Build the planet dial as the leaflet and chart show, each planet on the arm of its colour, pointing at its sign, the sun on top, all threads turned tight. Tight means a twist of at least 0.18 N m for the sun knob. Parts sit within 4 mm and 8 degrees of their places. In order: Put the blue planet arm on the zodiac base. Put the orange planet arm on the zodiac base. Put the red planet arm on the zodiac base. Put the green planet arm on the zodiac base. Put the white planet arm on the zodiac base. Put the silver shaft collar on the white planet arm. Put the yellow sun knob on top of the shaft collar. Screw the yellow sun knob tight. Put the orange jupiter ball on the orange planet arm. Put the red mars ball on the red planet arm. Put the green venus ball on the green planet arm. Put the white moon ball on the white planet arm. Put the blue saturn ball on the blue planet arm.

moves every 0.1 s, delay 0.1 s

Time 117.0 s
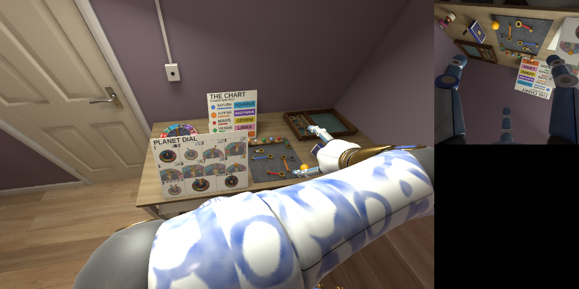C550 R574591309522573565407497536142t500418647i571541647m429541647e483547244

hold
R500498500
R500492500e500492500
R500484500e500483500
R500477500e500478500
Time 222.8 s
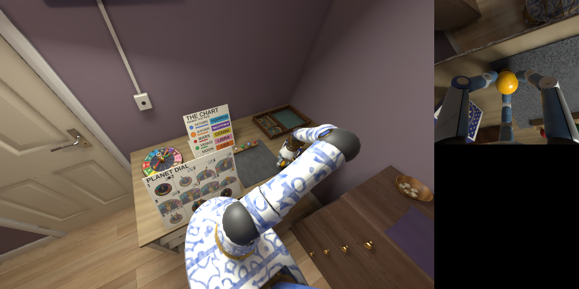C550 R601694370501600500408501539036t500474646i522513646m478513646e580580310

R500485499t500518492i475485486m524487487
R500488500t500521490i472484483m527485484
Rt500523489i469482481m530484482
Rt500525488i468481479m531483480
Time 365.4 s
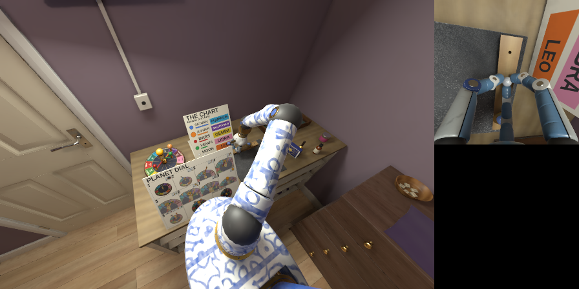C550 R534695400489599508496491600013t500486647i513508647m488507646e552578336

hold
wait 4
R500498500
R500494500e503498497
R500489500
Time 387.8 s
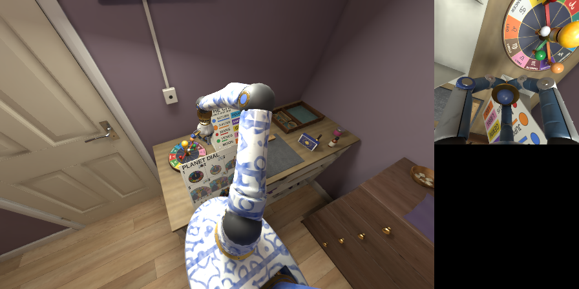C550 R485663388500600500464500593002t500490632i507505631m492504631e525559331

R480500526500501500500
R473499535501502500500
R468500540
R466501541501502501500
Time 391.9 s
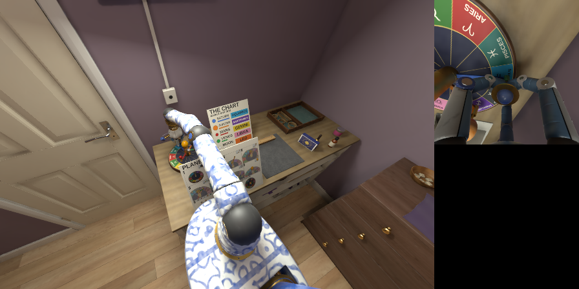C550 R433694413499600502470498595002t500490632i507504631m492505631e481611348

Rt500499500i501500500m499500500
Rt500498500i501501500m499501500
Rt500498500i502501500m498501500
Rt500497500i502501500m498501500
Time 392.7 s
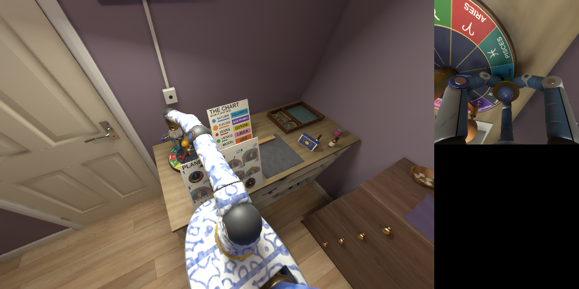C550 R433694413499600502470498596022t500480632i516509631m484509632e481611348

Rm491505501
Rt500496500
hold
hold
Rm499500500
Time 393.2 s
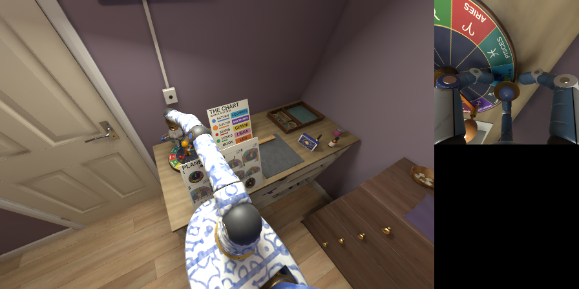C550 R433694413499600502470498596047t500468633i527516632m473516633e481611348

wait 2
R500495500
R500490500
R500481499
R500474499t500498502i503502503m497502503
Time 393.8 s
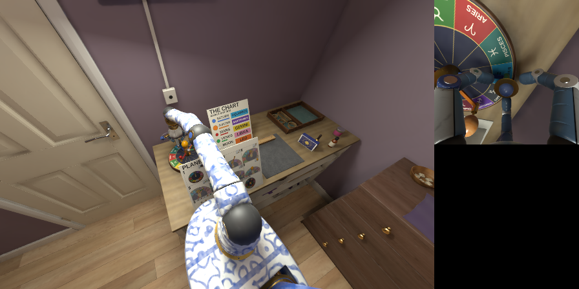C550 R433692413499600502470497596047t500468633i527516632m473516633e481610348

R502467496t500497503
R505462492
R510459483t500495506i505503506m496503506
R515459474t500497504i502501502m499501502e528448493
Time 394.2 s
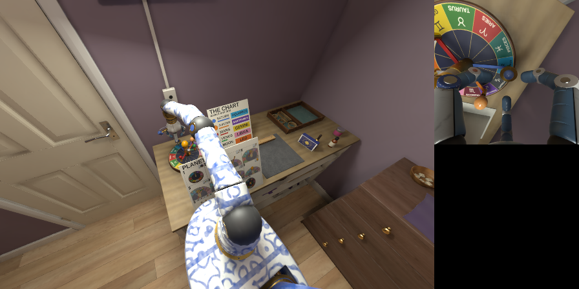C550 R435677410499600503471497596053t500466636i530517635m470518636e484599347

R520461467498500499500t500493507i505503507m495503507
R522462464t500499502i500500501m499500501
R521464464498500499500t500495505i504502507m495502506
R520467466498500499500t500495504i505503505m495503505
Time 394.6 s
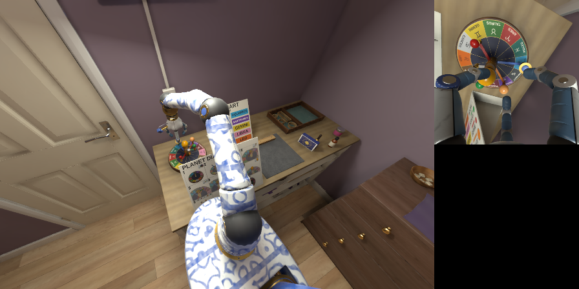C550 R443661397499600502471498596063t500461642i534520641m466520641e497577342

R515475474
R510484483498500499500t500497502m498501502
R505492492
hold
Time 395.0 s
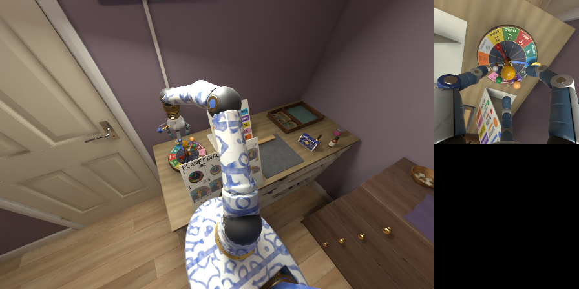C550 R448652387500600501471499596076t500454647i540523646m460523647e504563333

hold
hold
hold
hold
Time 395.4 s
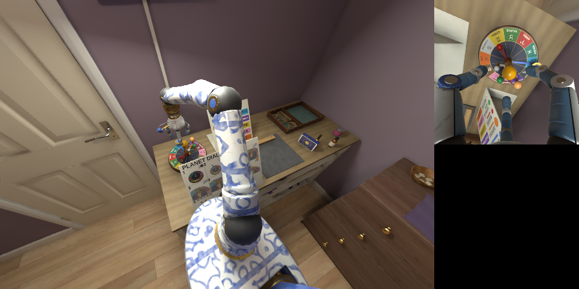C550 R448652387500600500471500596076t500454647i540523646m460523647e504563333

hold
hold
hold
hold
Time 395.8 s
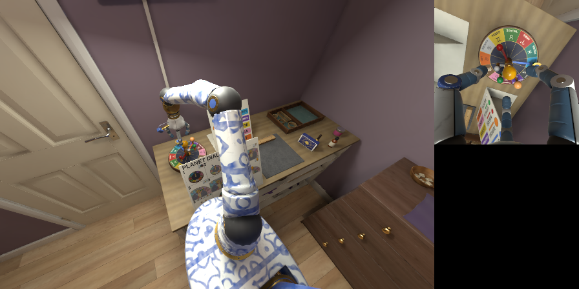C550 R448652387500600500471500596076t500454647i540523646m460523647e504563334

hold
hold
hold
hold
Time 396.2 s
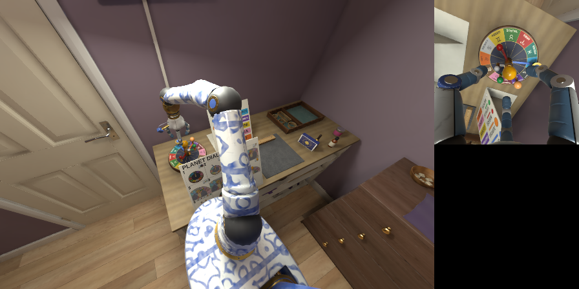C550 R448652387500600500471500596076t500454647i540523646m460523647e504563334

done
